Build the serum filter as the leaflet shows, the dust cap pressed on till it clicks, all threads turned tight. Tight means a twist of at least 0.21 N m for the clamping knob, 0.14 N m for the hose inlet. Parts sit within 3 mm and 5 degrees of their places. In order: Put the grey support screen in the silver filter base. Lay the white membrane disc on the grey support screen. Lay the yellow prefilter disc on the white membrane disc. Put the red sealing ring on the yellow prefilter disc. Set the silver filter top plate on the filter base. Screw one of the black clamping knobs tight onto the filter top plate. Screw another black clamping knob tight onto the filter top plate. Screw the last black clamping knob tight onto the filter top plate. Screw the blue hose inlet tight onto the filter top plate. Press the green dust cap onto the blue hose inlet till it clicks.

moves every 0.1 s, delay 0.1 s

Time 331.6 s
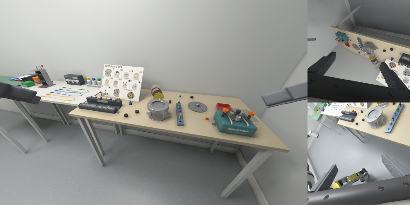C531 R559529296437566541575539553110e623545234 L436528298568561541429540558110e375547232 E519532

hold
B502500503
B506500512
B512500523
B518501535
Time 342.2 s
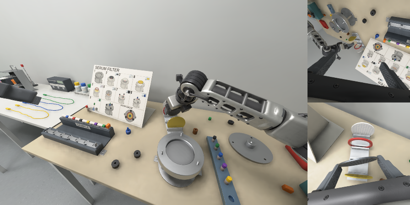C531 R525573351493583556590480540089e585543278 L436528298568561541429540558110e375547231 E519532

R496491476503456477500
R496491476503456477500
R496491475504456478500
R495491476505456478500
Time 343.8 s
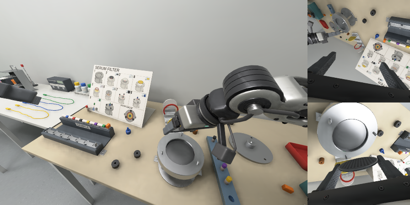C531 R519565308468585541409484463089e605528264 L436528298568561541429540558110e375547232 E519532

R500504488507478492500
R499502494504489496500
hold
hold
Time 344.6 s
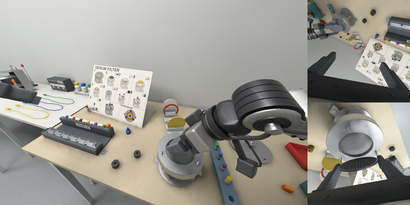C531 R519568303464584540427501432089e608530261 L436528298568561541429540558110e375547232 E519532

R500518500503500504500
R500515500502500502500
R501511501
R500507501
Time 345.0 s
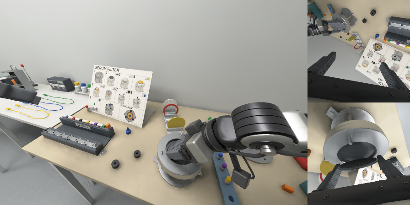C531 R519575303460581543427500432089e610536259 L436528298568561541429540558110e375547232 E519532

R500504500
hold
R500501500500500500508
R500500500
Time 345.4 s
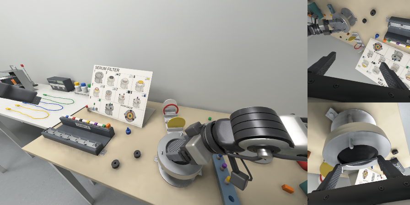C531 R519576303460581543427500432089e610537258 L436528298568561541429540558110e375547232 E519532

hold
hold
hold
hold
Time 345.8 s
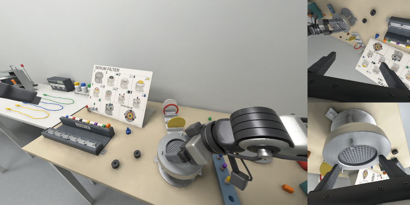C531 R519576303460581543427500432097e610537258 L436528298568561541429540558110e375547232 E519532

R500490500 L508503505499499501500
R503479500500502500500 L517507512499497503500
R515470501498507500500 L530512521498495505500
R530466502496514499500 L540516528497494506500
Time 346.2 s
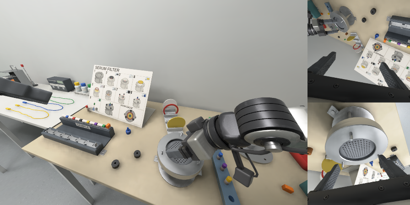C531 R521570303461581543425500433097e610535258 L441530302565563542426539555110e375545234 E519532

R543465504495520499500 L544518536497493506500e495474560
R551467505494524498500 L544519541497492506500
R554468505495526498500e513479474 L547519538497492506500
R555468505497527499500e511481474 L550518532498492506500
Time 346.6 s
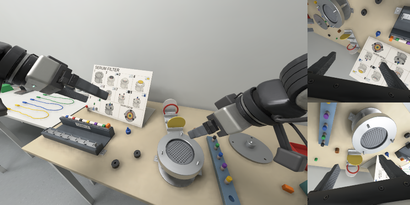C531 R540555305477585547409497459097e615526250 L459538317554571545418534545110e373534257 E519532

R555468504499527499500e509485476 L550518527499492506500
R555468505500527499500e507488479 L549518526499491506500
R555467505501527500500e505489481 L548518528498491507500
R554467504502526500500e504490483 L548518531499491507500
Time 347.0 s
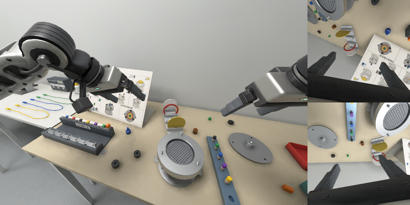C531 R563542307497586551400498499097e619519240 L481546329542577548410527535110e389533293 E519532

R554467504504526500500e503492485 L547518533499491506500
R551469504505525500500e502492487 L546518533500491506497
R540476503505519500500 L547518533500491507500
R526484502503512499500 L547518533500491507500
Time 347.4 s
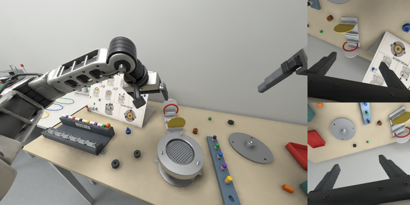C531 R586528308516583553406496535097e621515233 L501554343528581551404519523107e414533314 E519532

R513492501502506499500 L547518533500491506500
R504498501 L544518534501491506500
L538520536501491506500
R499501500500500500500 L529523539502491506500
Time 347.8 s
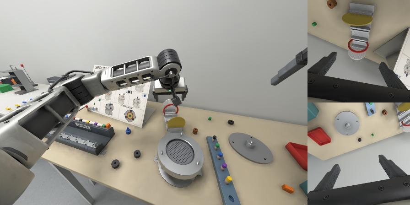C531 R591525308521582554409495542097e621514231 L521561357514583554401510510107e440533322 E519532

R499500500 L514527543502491506500
L501529544502492505500
L495525536502494504500
L495517525501496503500
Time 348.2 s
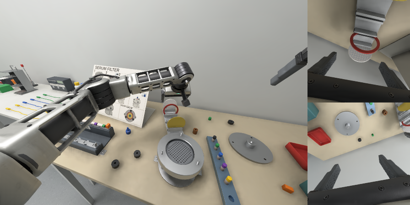C531 R591525308521582554410496542097e621514231 L526573374500583556400502497107e457536321 E519532

L497508514
hold
hold
hold
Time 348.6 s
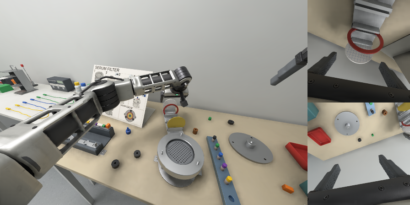C531 R591525308521582554409496542097e621514231 L525576379497582557400500495107e460537321 E519532

L499504502501500500497
L499509505501499500494
L499517509
L499522511
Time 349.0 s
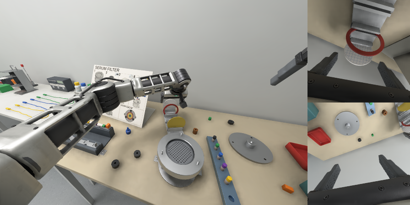C531 R591525308521582554409495542097e621514231 L525579380497582558400500494101e460538321 E519532

L499523509
L499520507
L500515503
L500509501
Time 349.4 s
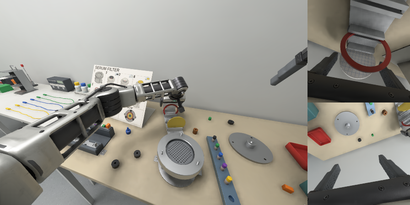C531 R591525308521582554409495542097e621514231 L525588384497582557400500494101e462542320 E519532

L500504500
hold
hold
L500500500500500500486
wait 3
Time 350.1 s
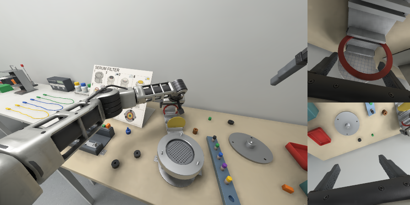C531 R591525308521582554409495542097e621514231 L525590384497582558400500494101e462544320 E519532

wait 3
L500500500500500500497
hold
hold
L500492500
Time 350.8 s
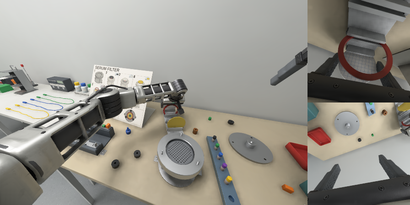C531 R591525308521582554409495542097e621514231 L525590384497582558400500494089e462544320 E519532

L500483500
R500500500 L500470499
L500463498500502501500
L500464493499510505500
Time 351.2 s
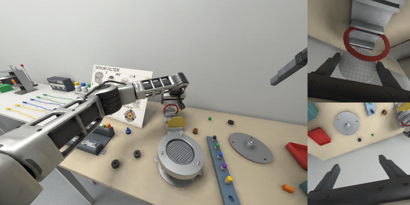C531 R591525308521582554409495542097e621514231 L525581384497582558400500495089e462540320 E519532

L499471487497519509500
L499481479496529514500
L498489472496538518500
L498493469497544520500
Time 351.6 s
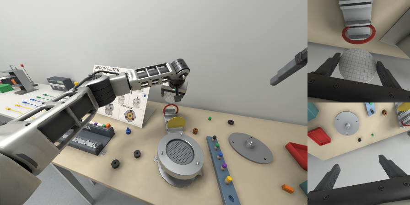C531 R591525308521582554409495542097e621514231 L524570377502584554405484528089e457533321 E519532

L498494468498546520500
L498495467499547519500
L498494467500547518500
L498494467502547517500
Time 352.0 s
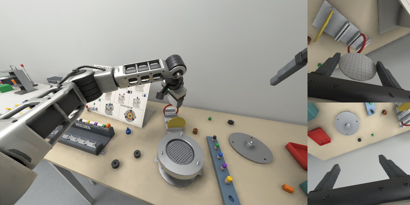C531 R591525308521582554409495542097e621514231 L523567363513587548452463580089e448530322 E519532

L499494467503547516500e483490498
L499494468504548515500e482489497
L498493468506548514500e483493497
L498493468508548513500
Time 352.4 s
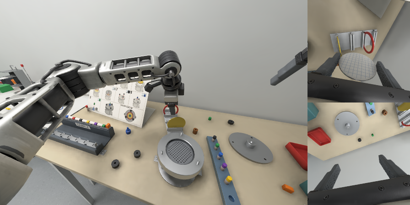C531 R591525308521582554409495542097e621514231 L523564349523589540524455586089e439526321 E519532

L498493468509548512500
L498494467510548511500
L498494467511548510500
L499494468513547509500
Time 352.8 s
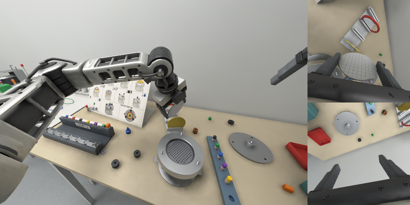C531 R591525308521582554409495542097e621514231 L522561334534588532579455540089e432524320 E519532

L499495468514547508500
L500499468516547507500
L501503468517547506500e490499497
L502507469519547506500e493501498
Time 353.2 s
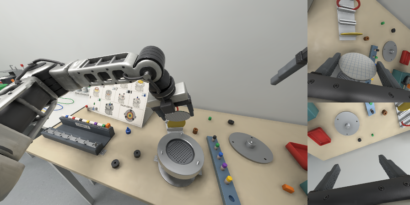C531 R591525308521582554409495542097e621514231 L521560320544586525588464469089e427524318 E519532

L503509469520546504500e494507499
L504511469520545503500e495509500
L503511471520542502500e496505499
L502508477517533501500e497503499
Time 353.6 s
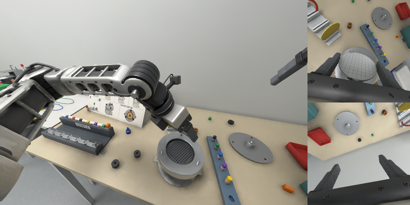C531 R591525308521582554409495542097e621514231 L523564307553583516548486413089e424526318 E519532

L501505485512522500500
L501503493505511500500
hold
L500500500500500500500
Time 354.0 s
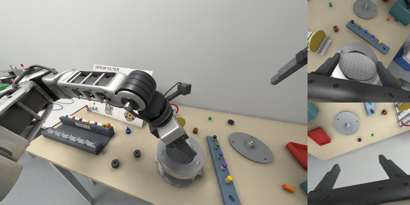C531 R591524308521582554409495542097e621514231 L523566302557581513522500402089e423527317 E519532

hold
hold
L501507500500500499500
L501514500500500498500
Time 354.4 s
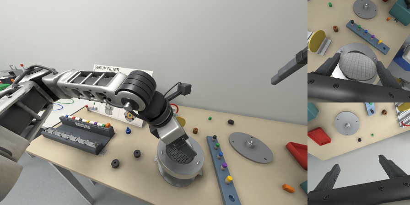C531 R591524308521582554409495542097e621514231 L523566302558581513522500402089e423527317 E519532

L500516501500500498500
L500515501501500498500
L500513500
L500511499
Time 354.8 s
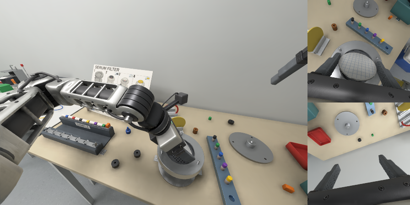C531 R590524308521582554409495542097e621514231 L523573302560579514522500402089e422532317 E519532

L500508500
L500505500
L500502501
L500501500500500500508
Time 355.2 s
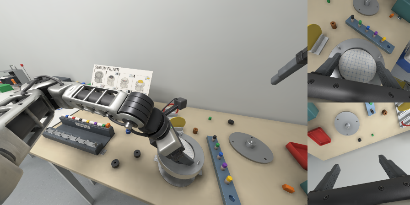C531 R591524308521582554409495542097e621514231 L523575302560579514522500402089e422534317 E519532

hold
hold
hold
hold
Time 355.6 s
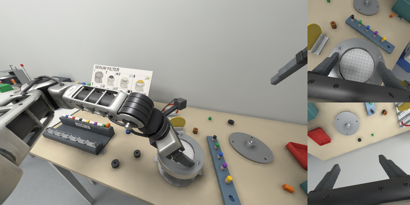C531 R591524308521582554409495542097e621514231 L523576302560579514522500402097e422534317 E519532

hold
R492505504502507506500 L500490500
R482511509504515512503 L498480502499499500500
R468519515506526521500 L489472510498494502500
R458524519508536528504 L479469518497489504500
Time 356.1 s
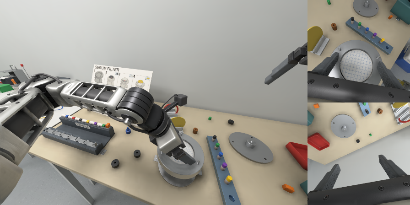C531 R587527310520582554415486551098e620514234 L523571302560579514522500402097e422532317 E519532

R452528522509541532500 L468469526497483505500
R451528522508542533500e484503534 L461471532497479506500
R452528522508542534500 L458472534497477506500
R452528522507542534503 L457473534498477505500
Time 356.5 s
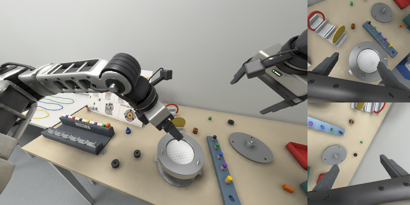C531 R568538319514583554469452582102e614516248 L510559312550584523544498410097e413525313 E519532

R453531522506542535500 L457473535499477504500
R455533521505542535500 L457472536499476503500e482489485
R459538519504542534500 L457472535500476503500
R463542517503542534500 L457472534502476502500
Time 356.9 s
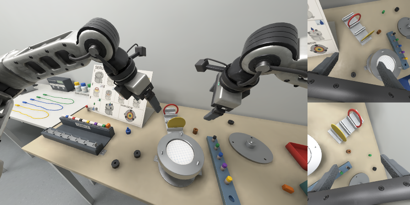C531 R548552329506583556546448572105e605522262 L492547327535587535572499431097e404520306 E519532

R465544516502542534500 L458472534503477501500
R467542515501540533500 L458471535504477500500
R474533512501531526500 L458471535505477500500
R483522508501521518500 L460473532505478500500
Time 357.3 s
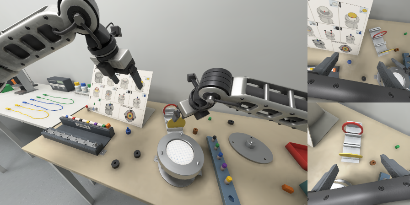C531 R532570336499583556595484525105e596537272 L474534342519586548592502460097e399518302 E519532

R492511503500511509500 L470479524505483499500
L480487516504489499500
L490493508502495500500
hold
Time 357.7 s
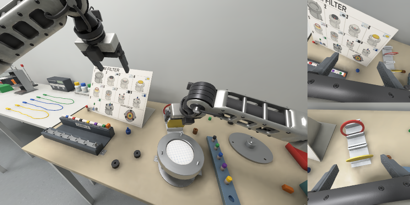C531 R527576338497582557600500505105e592543274 L460525353507582556599502485097e398517300 E519532

hold
hold
R500504502
R500510505500500500496
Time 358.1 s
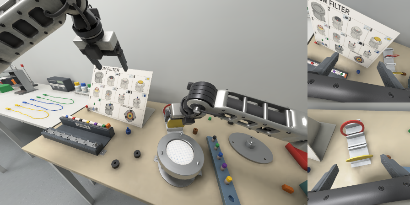C531 R527576338497582557600500506105e592543274 L459525353506582557599502486097e398517300 E519532

R500518508
R499523509
R499523508
R500521506
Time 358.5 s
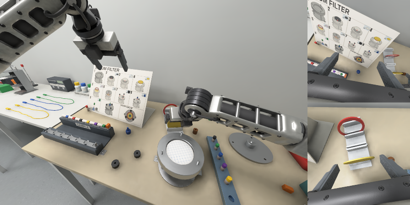C531 R527583341497582557600500505101e591546274 L459525353506582557599503486097e398517300 E519532

R500515503
R500510500501500501497
R500504500
R500501500500500500500
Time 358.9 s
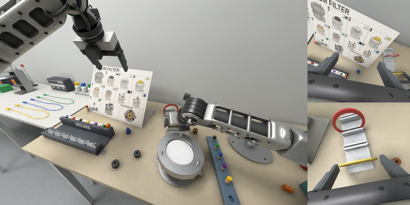C531 R527590342497582557600500506099e591550274 L459525353506582557599503486097e398517300 E519532

hold
R500500500500500500489
hold
R500500500500500500497
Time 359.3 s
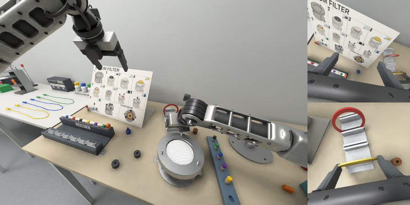C531 R527590342497582558600500506089e591550274 L459525353506582557599503486097e398517300 E519532

hold
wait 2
R500492500
R500483500
R500471499500498499500
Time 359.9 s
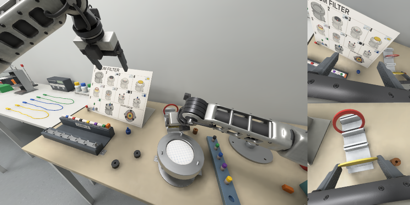C531 R527588342497582558600500505089e591549274 L459525353506582557599503486097e398517300 E519532

R499464498500496498500
R499465496500489494500
R498472492500479489500
R497480488502469483500
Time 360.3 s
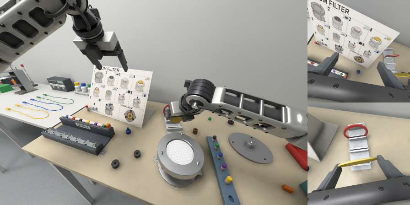C531 R527574341495582557598494518089e591542275 L459525353506582557599503486097e398517300 E519532

R496486484503461479500
R495490482504457477500e510481493
R495491482504456476500
R495491483506456476500
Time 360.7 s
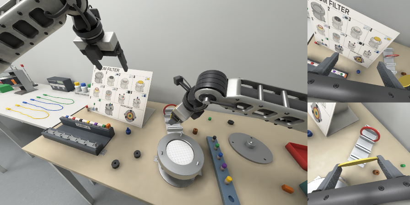C531 R525568334488582556566465566089e595534272 L459525353506582557599503486097e398517300 E519532

R496491483507456477500
R496490482507456478500
R496491482508456478500 L500500500
R495492482510456478500
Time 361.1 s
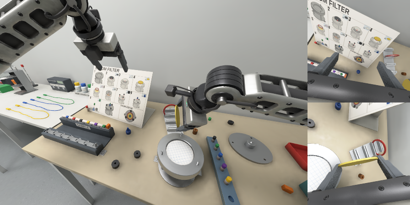C531 R523564326480582554499445584089e599528269 L459525353506582557599503486097e398517300 E519532

R495493482511456478500
R496496482512456478500
R497500481513456479500
R498504481514456479500
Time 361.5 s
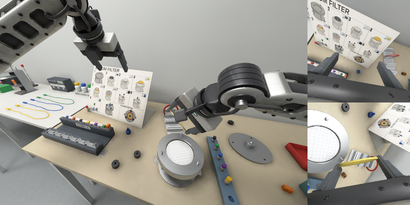C531 R521562319472581552434445551089e603525265 L459525354506582557599503486097e398517300 E519532

R498505481515457479500
R498506481516457479500e510496488
R499506481517457480500 Le500498498
R499506481518458481500
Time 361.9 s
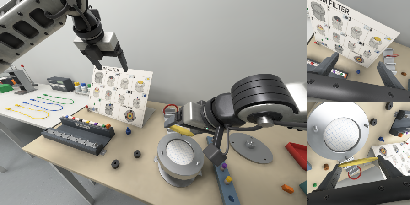C531 R520564310464579549407466486089e608524260 L459525354506582557599503486097e398517300 E519532

R498505481518461482500
R498505485515469486500
R499503491510479490500
R500502496505490495500
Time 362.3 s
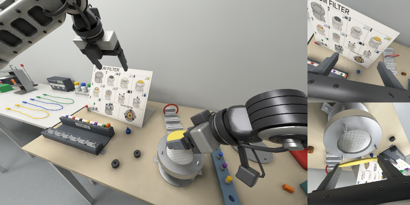C531 R520566303457577547423496437089e612524255 L459525354506582557599503486097e398516300 E519532

hold
hold
hold
R500505500
R500510500
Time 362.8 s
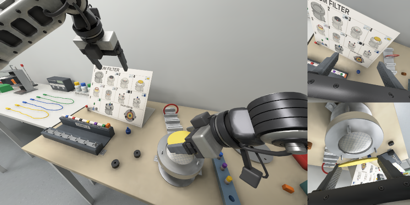C531 R520566302457577547426500432089e612524254 L459525354506582557599503486097e398516300 E519532

R499516499501500501500
R499519500
R500516500
R500511500
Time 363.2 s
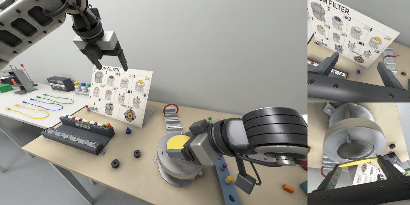C531 R519572302456576548426500433089e612528255 L459525354506582557599503486097e398516300 E519532

R500507500
R500505500
hold
R500500500501500500508
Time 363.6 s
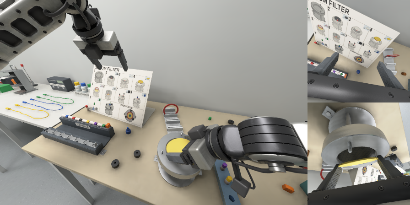C531 R519576302456576548426500433089e612531255 L459525354506582557599503486097e398516300 E519532

hold
hold
hold
hold
